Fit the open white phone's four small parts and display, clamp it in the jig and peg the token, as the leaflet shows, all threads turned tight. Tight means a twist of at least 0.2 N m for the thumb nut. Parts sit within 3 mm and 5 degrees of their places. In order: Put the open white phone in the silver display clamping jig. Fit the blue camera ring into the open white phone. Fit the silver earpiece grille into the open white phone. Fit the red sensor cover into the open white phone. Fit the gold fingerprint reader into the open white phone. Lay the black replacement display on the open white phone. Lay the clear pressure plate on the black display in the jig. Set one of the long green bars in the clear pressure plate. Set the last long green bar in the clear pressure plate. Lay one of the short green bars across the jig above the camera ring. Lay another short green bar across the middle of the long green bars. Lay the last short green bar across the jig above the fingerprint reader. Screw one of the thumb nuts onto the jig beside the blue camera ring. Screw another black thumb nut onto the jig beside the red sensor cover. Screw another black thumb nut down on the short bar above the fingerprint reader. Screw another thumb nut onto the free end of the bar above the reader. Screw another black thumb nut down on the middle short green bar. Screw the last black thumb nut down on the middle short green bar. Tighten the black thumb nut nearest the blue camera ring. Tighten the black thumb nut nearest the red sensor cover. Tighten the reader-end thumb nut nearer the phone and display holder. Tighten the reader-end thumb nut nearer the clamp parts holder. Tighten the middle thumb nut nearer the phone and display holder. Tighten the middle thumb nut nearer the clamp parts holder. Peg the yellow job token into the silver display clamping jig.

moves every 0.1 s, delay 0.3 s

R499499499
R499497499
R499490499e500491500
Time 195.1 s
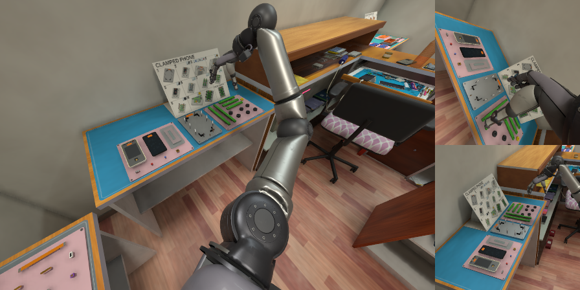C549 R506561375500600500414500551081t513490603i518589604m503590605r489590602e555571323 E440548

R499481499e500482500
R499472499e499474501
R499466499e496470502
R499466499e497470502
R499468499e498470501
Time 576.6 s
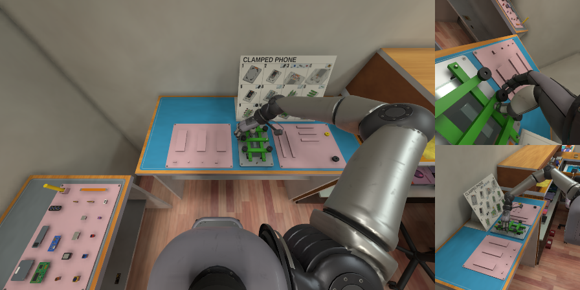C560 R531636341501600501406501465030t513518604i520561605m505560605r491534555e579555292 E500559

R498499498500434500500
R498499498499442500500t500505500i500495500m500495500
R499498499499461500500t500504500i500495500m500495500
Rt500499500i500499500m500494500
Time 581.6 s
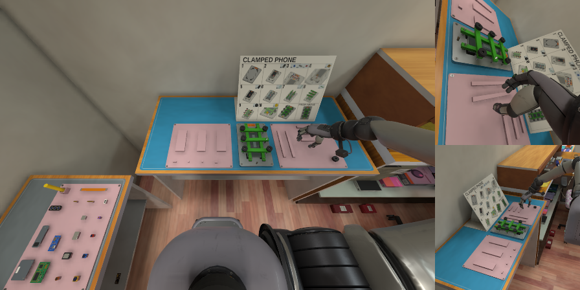C559 R596626327500600500435500576034t512516605i520563605m505563605r491534555e603543249 E500559

R560505488e504518513
R552511490e507527511
R540519492
R528524493
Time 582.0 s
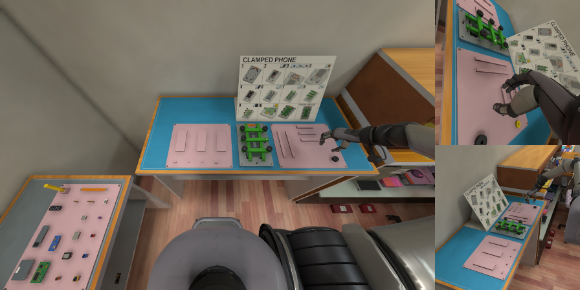C559 R618626322499600500436499577034t512516605i520563605m505563605r491534555e603545252 E500559

R517528495
R509530497
R504528498
R502523499
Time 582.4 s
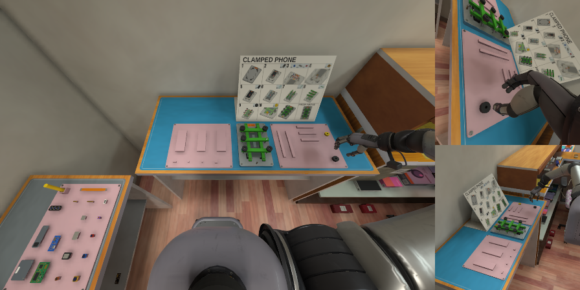C559 R631632319500600500436500577034t512516605i520563605m505563605r491534555e605555255 E500559

R500514499
hold
hold
hold
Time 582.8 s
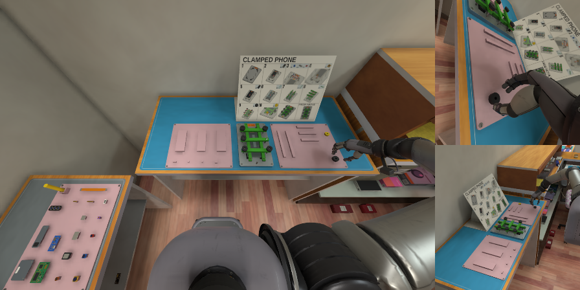C560 R633642319500600500436500577034t512516605i520563605m505563605r491534555e606561257 E500559

hold
R499503500
R499508500
R498511500
R498512500t500505500i500495500m500495500
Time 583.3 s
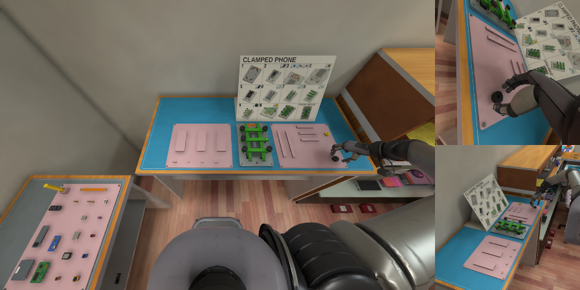C559 R633643319500600500436500577034t512516605i520563605m505563605r491534555e606562257 E500559

R498508500
Rt500505500i500494500m500495500
Rt500505500i500494500m500494500
Rt500504500i500494500m500494500
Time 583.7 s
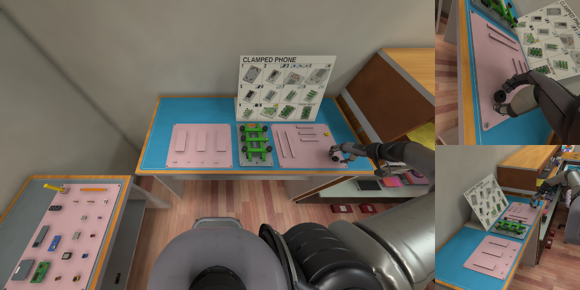C560 R633646319500600500436500577030t512518605i520560606m505560606r491534555e606564258 E500559

R499499499t500499500i500498500m500494500
Rt500503499i499498499m500499499
R499495499t501510497i499496498m500498498r500500499
R499491499t501513497i499495499m500497498r500500497
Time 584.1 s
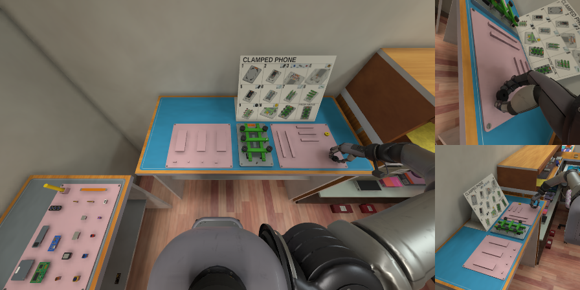C559 R633647319500600500436500577021t512521605i520555606m505554606r491534555e606564259 E500559

R499487500
R499486500t501510498i499494499
R499489499i499493498r500500498
Rr500500498
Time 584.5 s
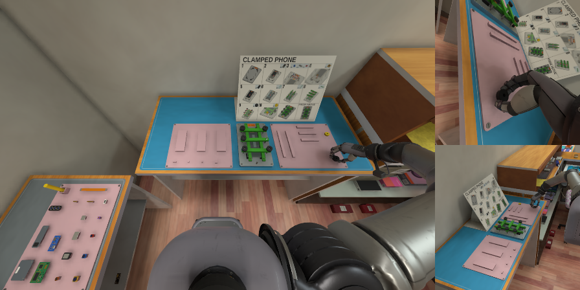C560 R633645319500600500436500577019t513523604i520555606m505554605r491534554e606563258 E500559

hold
Rr500500498
hold
Ri499494498r500501498
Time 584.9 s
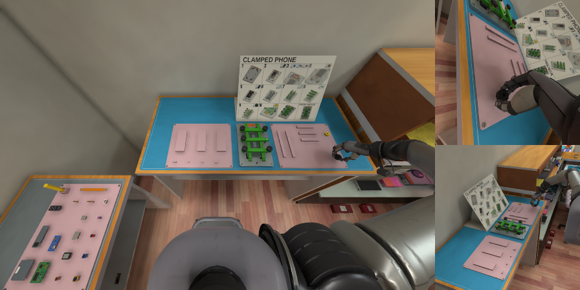C559 R633642319500600500436500577019t513523604i520554606m505554605r491534551e606562257 E500559

R498495500
R498489500
R497478501r500501498
R494467501500498500500
R486459503500494500500
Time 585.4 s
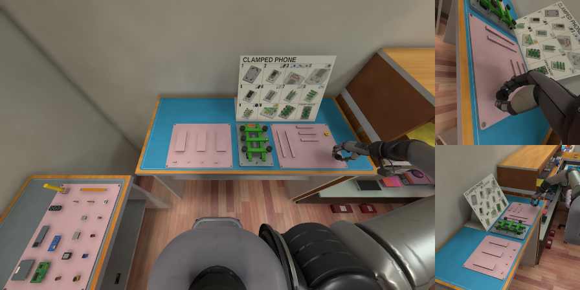C560 R633642319500600500436500577019t513523604i520555605m505554605r491535549e606561256 E500559

R475458506499489500500
R464465509499484500500
R455477511499480500500
R449487513499477500500
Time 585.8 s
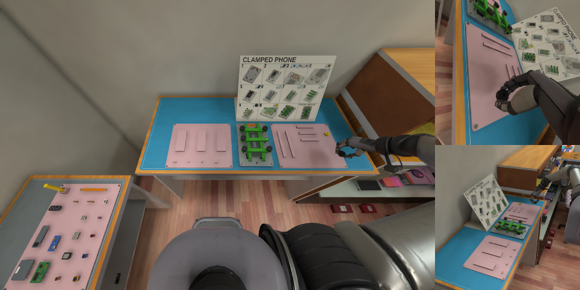C559 R630630320500600500432500573019t513523604i520555605m505554605r491535547e605553255 E500559

R447494514499476500500
R446498514499476500500
R446499514499475501500
R446499514499475501500
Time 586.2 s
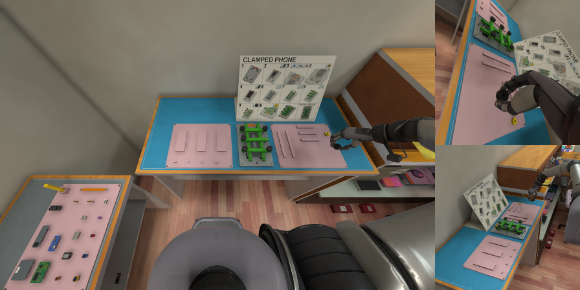C559 R617625323500600499419501558019t513523604i520555605m505554605r491535547e602547258 E500559

R446499514499475501500
R446499515500476501500
R445500514500476500500t500509498r500501500
R446500514500476500500
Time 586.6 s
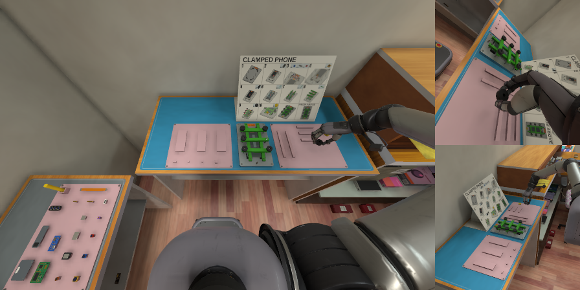C560 R600624328500600498406501533019t513523604i520555605m505554605r491535547e598545265 E500559

R446499514499476500500
R446499514499476501500
R446499514499476501500
R448501513500477501500
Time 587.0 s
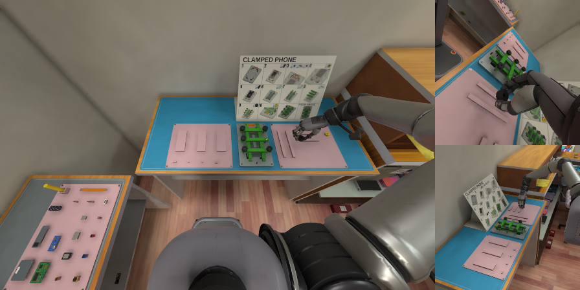C560 R583624333501600498400501507019t512523604i520554605m505554605r491536547e592544274 E500559

R452505512500478500500
R461510510500482500500t501510497
R473517507500488500500
R484521503500493500500
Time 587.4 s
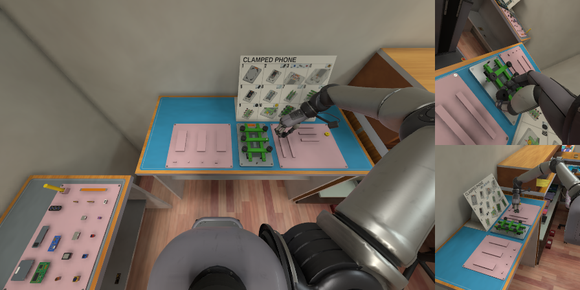C560 R566625338501600497402500480019t512523604i520554605m505554605r491536547e584544284 E500559

R493522500
R497516499
R499509499
hold
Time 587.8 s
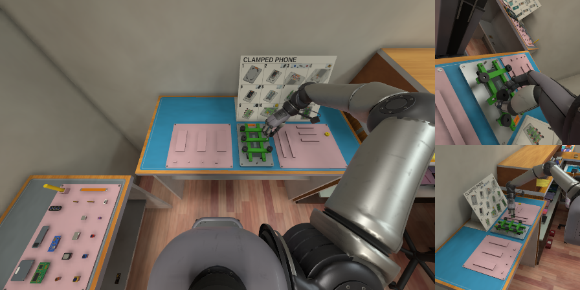C560 R558630340502600497406500466019t512523604i520554605m505554605r491536547e579549290 E500559

hold
hold
R499500500
hold
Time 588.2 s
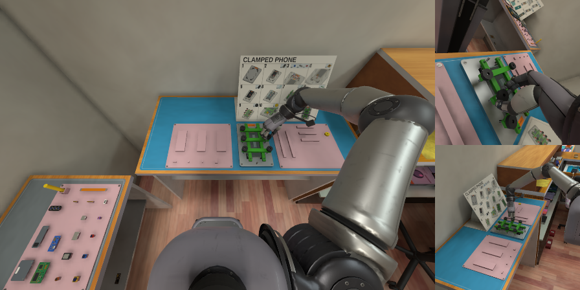C560 R557634340502600497406500466019t512523604i520554605m505554605r491536547e579550291 E500559

hold
R499500500
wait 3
R499499499500500501500
R499500499
R499502500
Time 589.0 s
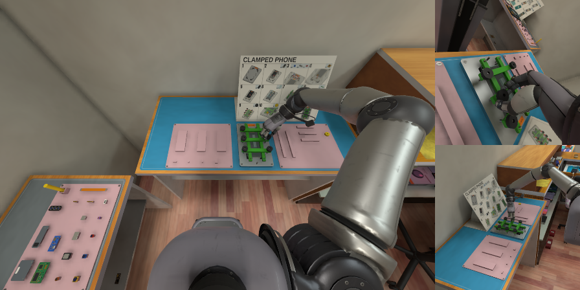C560 R557634340502600497406500466019t512523604i520554605m505554605r491536547e579550291 E500559

R499503500499500501500
R499504500
R499504499
hold
R499501499
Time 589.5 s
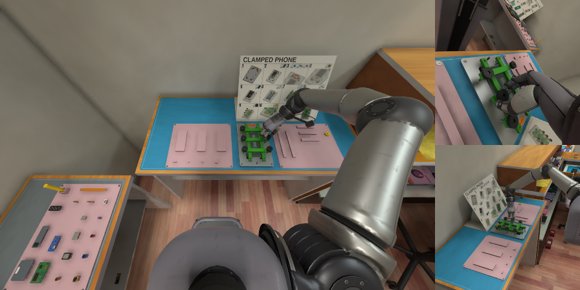C560 R557635341500600497406499466019t512523604i520554605m505554605r491536547e578552291 E500559

hold
hold
hold
R499500499501523499500t501510498
R499500499501546498500t501511497i500493498m499496498e519478477
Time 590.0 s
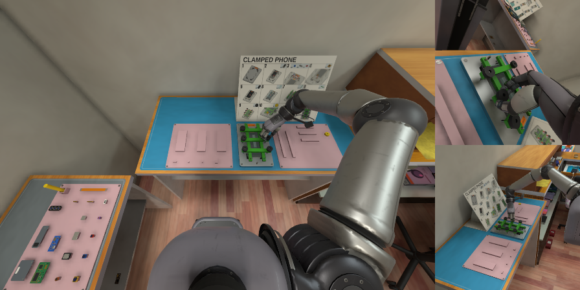C560 R557636341500600496406498466018t512523604i520555605m505554605r491536547e578552292 E500559

R499499499501564497500
R499499499500571497500m500496499
R498499499500573498500t502512497
R498499499500573498500t503514496m500495498
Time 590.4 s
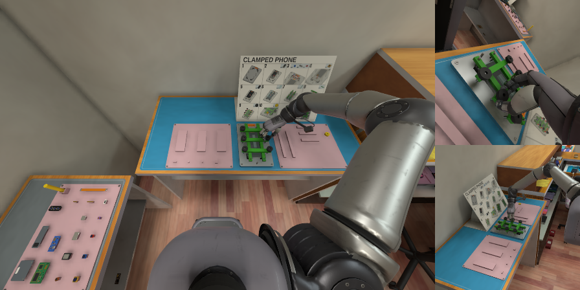C560 R557636341501600497400501503018t511523604i521554605m505553604r491536547e583547286 E500559

R499499499501573498500t504517495i498493498m500495498
R499499499501573497500t505518495m500495498
R498499499501573497500e473476506
R498499500500573497500t506518495e463480516
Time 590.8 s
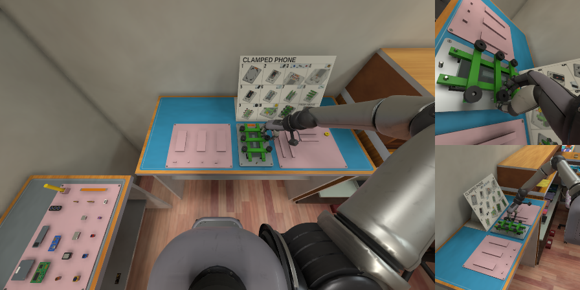C559 R557636341500600496434503575018t510522604i521553605m505553604r491536547e584537278 E500559

R498499500500573497500
R498499499500569497500t505514497i499495499m500496499e450489525
R498498498502550497500t501505499i500498499m500499499
R498497498504524498500t499499500i500501500m500501500
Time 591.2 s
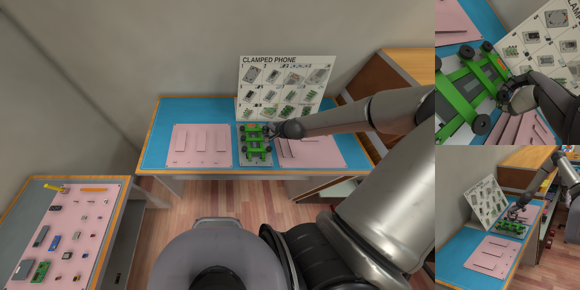C559 R557636341499600496510504599018t510523604i520553605m505553605r491536547e575530281 E500559

R498497499503489500500t499497500i500501500m500502500
R499497500502461501500t500496500i500502500m500502500
R499497499501442501500t500496500i500504500m500503500
R499498499501434500500t501497500i500504500m500504500r500500501
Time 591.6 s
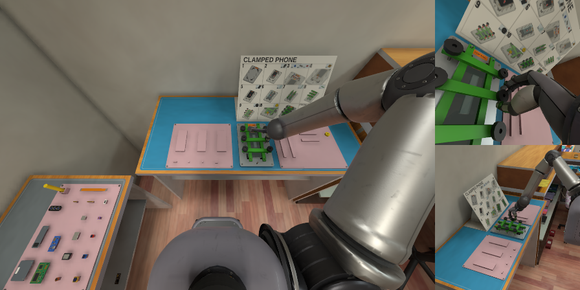C560 R558636340500600499542501591022t509521604i520555605m505555605r491536547e568528284 E500559

R499500499500432499500t502499500i500503500m500504500r500499504
R499500499500431499500i500502500r500499504
R500500498500431499500t502500500r500499504
R500500498500431500500r500499504e522531500
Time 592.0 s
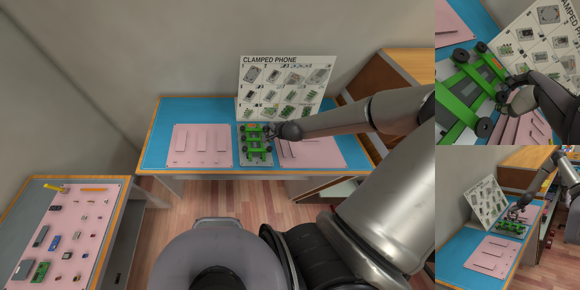C559 R557635341500600500481500598029t510518604i520559605m505559605r491536548e581532277 E500559

R501500498500432500500r500499504
R500500499500432500500
R500499499500432500500
R499499498499431500500
